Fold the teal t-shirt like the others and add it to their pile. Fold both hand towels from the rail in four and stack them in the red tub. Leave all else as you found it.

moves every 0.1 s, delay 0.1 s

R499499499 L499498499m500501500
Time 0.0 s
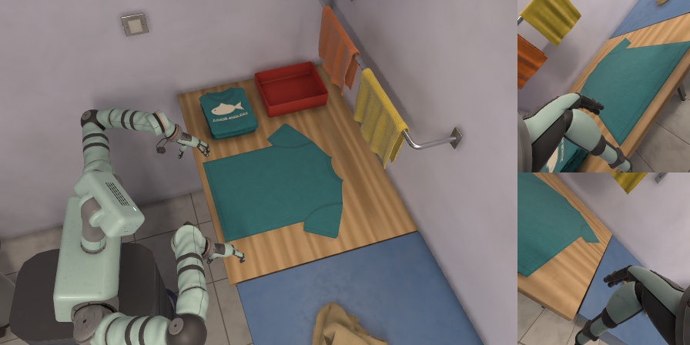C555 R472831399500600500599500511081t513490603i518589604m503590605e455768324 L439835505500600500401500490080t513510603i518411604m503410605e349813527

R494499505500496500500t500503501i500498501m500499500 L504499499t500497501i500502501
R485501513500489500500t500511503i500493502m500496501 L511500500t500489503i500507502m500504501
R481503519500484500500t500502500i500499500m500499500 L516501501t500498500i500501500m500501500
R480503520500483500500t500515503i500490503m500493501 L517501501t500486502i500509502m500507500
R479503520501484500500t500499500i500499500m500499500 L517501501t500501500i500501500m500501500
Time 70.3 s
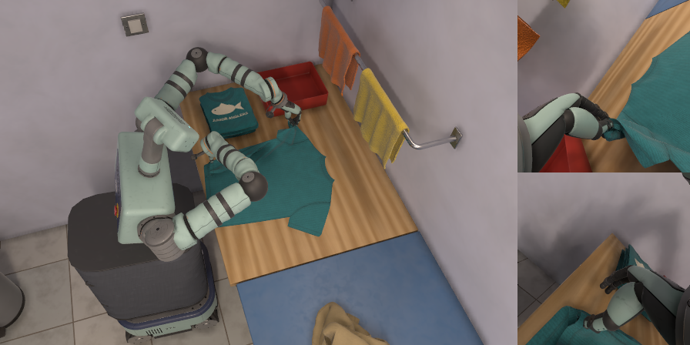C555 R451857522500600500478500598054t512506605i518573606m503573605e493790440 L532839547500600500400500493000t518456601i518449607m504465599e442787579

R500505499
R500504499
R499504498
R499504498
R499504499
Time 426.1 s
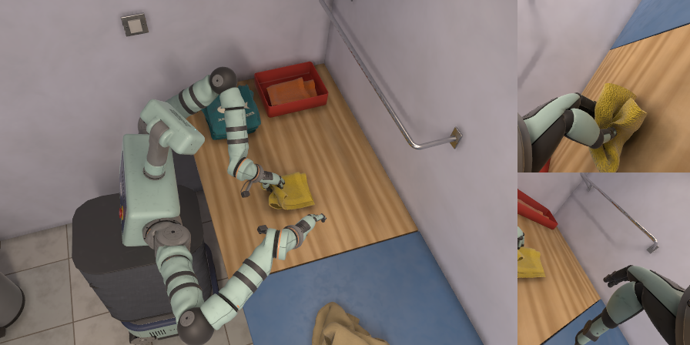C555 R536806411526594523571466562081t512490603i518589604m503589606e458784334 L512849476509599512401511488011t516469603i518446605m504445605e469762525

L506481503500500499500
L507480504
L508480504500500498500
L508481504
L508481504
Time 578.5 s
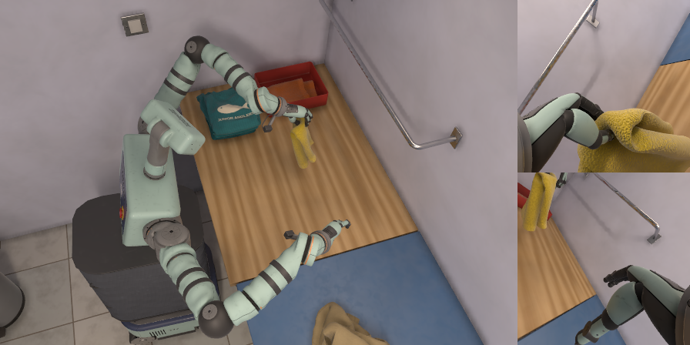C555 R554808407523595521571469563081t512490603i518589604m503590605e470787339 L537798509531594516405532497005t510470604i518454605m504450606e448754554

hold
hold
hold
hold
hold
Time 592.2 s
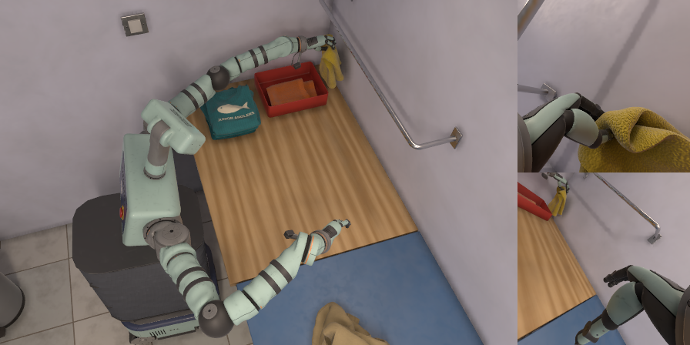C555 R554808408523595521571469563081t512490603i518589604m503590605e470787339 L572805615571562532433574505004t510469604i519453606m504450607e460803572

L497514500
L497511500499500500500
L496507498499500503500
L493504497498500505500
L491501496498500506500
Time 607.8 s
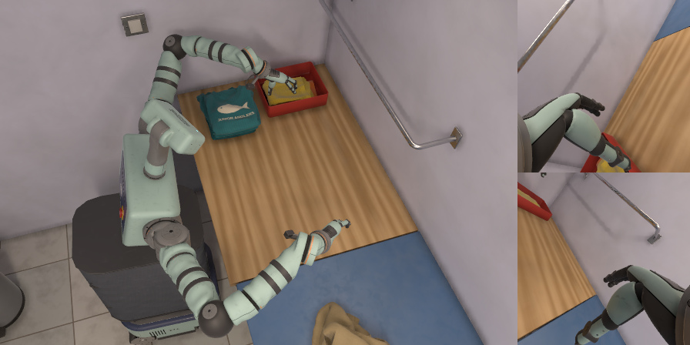C555 R554808407523595521571469563081t512490603i518589604m503590605e470787339 L521804552518598509402518503080t512507604i518414605m503414605e424774582

L497496462499503499500
L497497461499503500500t500502499i500497499m500497500
L497497460499503500500
L497498462499503499500
L497498477
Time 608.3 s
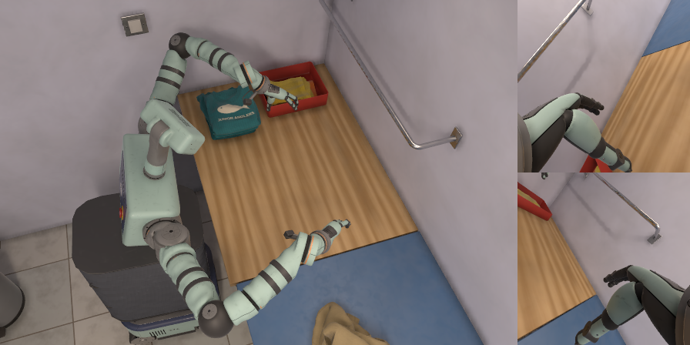C555 R554808407523595521571469563081t512490603i518589604m503590605e470787339 L520803531519598507402518508080t512509603i518411604m503411605e431769577

L498498493
L499499500500501500500
L499499502
hold
hold
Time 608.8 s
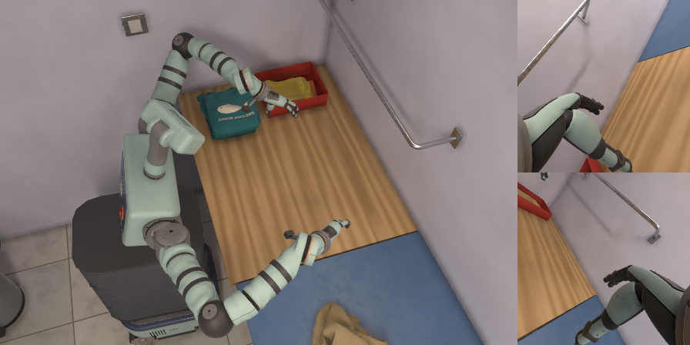C555 R554808407523595521571469563081t512490603i518589604m503590605e470787339 L519803525520598506402519511080t512510603i518411604m503410605e433767575

hold
hold
hold
hold
hold
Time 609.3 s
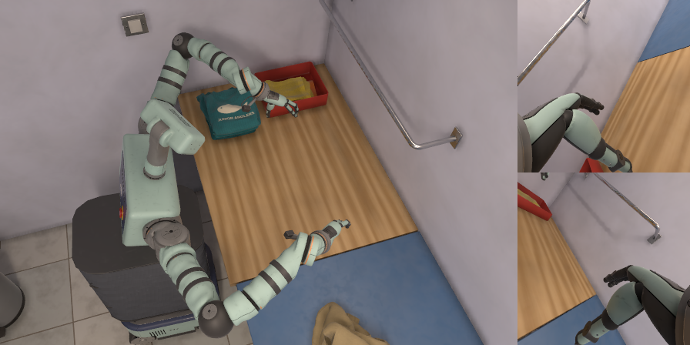C555 R554808407523595521571469563081t512490603i518589604m503590605e470787339 L519803525520598506402519510080t512510603i518411604m503410605e433767576

hold
hold
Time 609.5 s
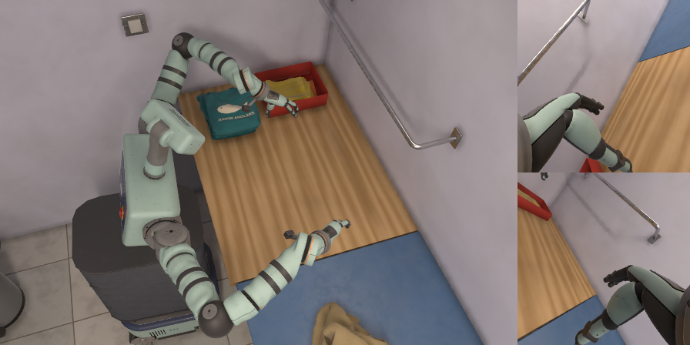C555 R554808407523595521571469563081t512490603i518589604m503590605e470787339 L520803525520598506402519510080t512510603i518411604m503410605e433767576

hold
hold
hold
hold
hold
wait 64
done
